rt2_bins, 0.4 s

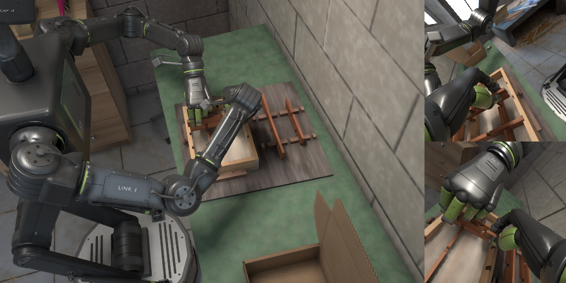R 494 73 119, -7 10 -99, 1 99 10, 2, tips 15 37 124, 25 54 126, 6 54 125, -10 43 56, -22 42 51. L 384 72 119, -7 -15 -99, 0 99 -15, 2, tips 15 -37 124, 24 -54 126, 6 -54 125, -10 -40 59, -21 -40 54. Base. Camera 389 -744 1021, 3 62 -78, 98 -17 -10

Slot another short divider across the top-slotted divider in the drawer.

0 128 128 110 128 128 128 255 128 128 128 128 128 128 128 128 128 128 128 128 128 128 128 128 128 110 128 128 128 255 128 128 128 128 128 128 128 128 128 128 127 127 128 127 127 128 128 128
